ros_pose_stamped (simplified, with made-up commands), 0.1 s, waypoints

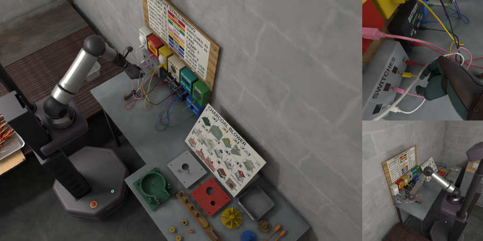R 617 130 71, 63 21 -75, -2 -96 -28, 8, tips 15 30 124, 15 63 126, 6 43 74, -10 41 66, -22 39 59. Base. Camera 27 -1000 1634, 32 39 -87, 79 -61 1
pose: {position: {x: 0.6174, y: 0.1296, z: 0.0714}, orientation: {x: -0.934, y: 0.056, z: -0.327, w: 0.130}}
gripper: {position: 0.0080}
thumb: {thumb_x: 0.0148, thumb_y: 0.0303, thumb_z: 0.1243}
index: {index_x: 0.0154, index_y: 0.0632, index_z: 0.1258}
middle: {middle_x: 0.0064, middle_y: 0.0433, middle_z: 0.0738}
ring: {ring_x: -0.0099, ring_y: 0.0405, ring_z: 0.0659}
little: {little_x: -0.0216, little_y: 0.0393, little_z: 0.0592}
base: {forward: 0.0000, left: 0.0000, turn_left: 0.000}

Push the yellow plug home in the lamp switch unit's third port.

pose: {position: {x: 0.6481, y: 0.1121, z: 0.0514}, orientation: {x: -0.930, y: 0.068, z: -0.327, w: 0.156}}
thumb: {thumb_x: 0.0141, thumb_y: 0.0294, thumb_z: 0.1244}
index: {index_x: 0.0153, index_y: 0.0631, index_z: 0.1258}
middle: {middle_x: 0.0064, middle_y: 0.0437, middle_z: 0.0734}
little: {little_x: -0.0215, little_y: 0.0391, little_z: 0.0591}
base: {forward: 0.0000, left: -0.0001, turn_left: 0.000}
